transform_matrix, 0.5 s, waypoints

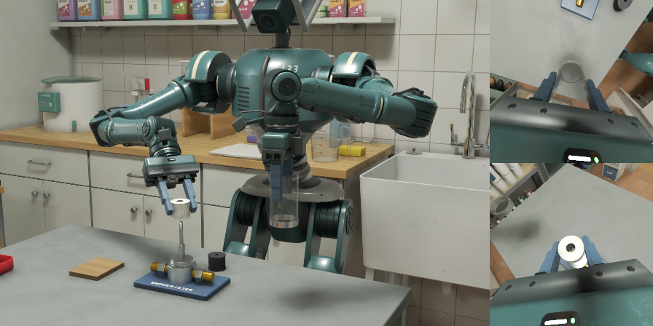R 540 -5 176, 47 57 -67, 77 -63 1, 41. L 507 209 227, -1 1 -100, -99 -12 0, 56. Base. Camera 1613 688 528, -87 -44 -20, -45 89 0
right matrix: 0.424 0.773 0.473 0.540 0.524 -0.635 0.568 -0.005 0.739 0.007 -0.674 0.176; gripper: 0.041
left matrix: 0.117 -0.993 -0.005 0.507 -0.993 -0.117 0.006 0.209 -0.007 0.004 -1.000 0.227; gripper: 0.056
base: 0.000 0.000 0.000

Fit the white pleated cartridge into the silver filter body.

right matrix: 0.424 0.772 0.473 0.540 0.523 -0.635 0.568 -0.004 0.740 0.007 -0.673 0.135; gripper: 0.037
left matrix: 0.117 -0.993 -0.005 0.507 -0.993 -0.117 0.007 0.209 -0.007 0.004 -1.000 0.227; gripper: 0.046
